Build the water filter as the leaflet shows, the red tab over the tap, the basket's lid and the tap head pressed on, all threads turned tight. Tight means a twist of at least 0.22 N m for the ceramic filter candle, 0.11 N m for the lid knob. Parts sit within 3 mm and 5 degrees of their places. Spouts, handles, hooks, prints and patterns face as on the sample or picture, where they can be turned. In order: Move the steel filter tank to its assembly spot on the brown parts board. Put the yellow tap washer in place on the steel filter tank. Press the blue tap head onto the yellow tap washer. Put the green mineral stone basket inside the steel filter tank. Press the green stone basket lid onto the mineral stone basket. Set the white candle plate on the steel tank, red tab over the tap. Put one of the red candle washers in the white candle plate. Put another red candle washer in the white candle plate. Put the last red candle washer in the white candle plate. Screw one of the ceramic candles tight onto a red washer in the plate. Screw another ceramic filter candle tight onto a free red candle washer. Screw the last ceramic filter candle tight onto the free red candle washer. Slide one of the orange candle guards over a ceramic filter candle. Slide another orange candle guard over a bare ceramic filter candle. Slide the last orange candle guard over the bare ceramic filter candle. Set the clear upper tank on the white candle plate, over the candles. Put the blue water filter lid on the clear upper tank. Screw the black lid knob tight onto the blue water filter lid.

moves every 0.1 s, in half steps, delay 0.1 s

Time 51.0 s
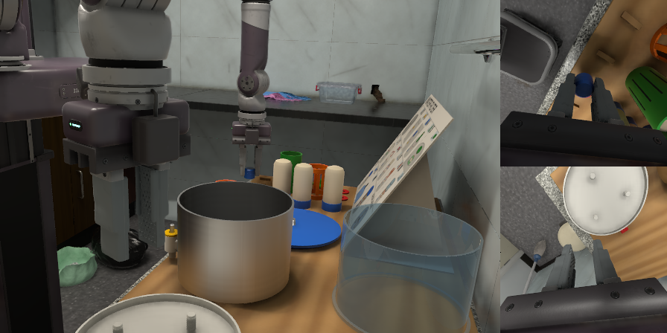C515 R476544340500600500565500576029e444434372 L505576516501600501600499507027e494450514

L464458404498470500500
L461466398498470500500
L461470398498472500500
L459472400498472500500
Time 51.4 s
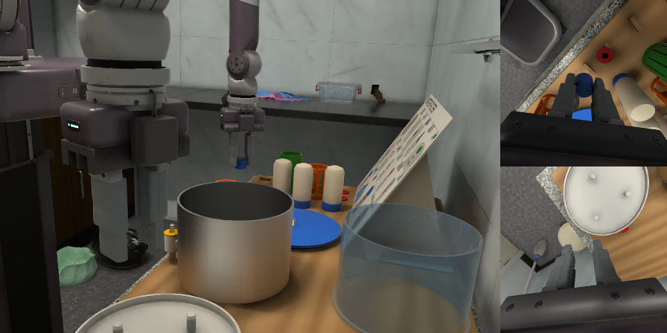C515 R476544340500600500565500576029e444434372 L500567499501600501597499526027e486440498

L457472401498470500500
L457472401498470502500
L459472398496470502500
L459472398498472500500
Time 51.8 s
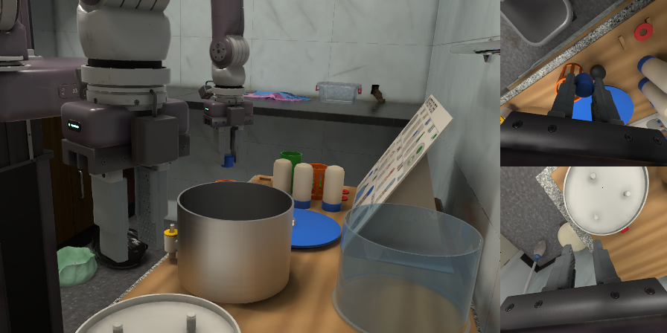C515 R476544340500600500565500576029e444434372 L491559475501600501587498549027e477434481

L463468398498472500500
L463466398498470500500
L461468398498470502500
L463468398498470502500
